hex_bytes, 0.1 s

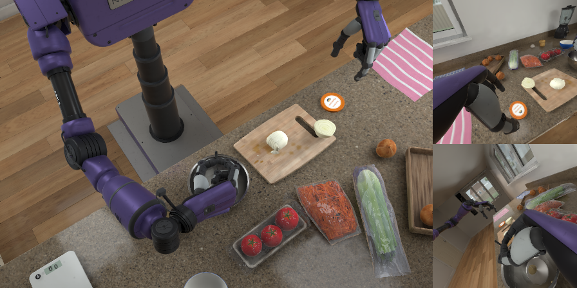R -71 1317 753, 0 30 96, 100 0 0, 0, tips 29 70 196, 32 92 198, 11 77 122, -17 72 109, -38 70 98. L 436 1310 1164, -37 91 -20, -47 0 88, 78, tips 27 -10 218, 26 -153 219, 11 -76 130, -17 -70 116, -37 -69 104. Camera 2400, -5 85 53, 100 6 0

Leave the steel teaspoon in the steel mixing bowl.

7EC8028088057C3809FFF80080080080080080080080080080080080080080080080080080080080080088F800800800800800800800800800800800800800800800
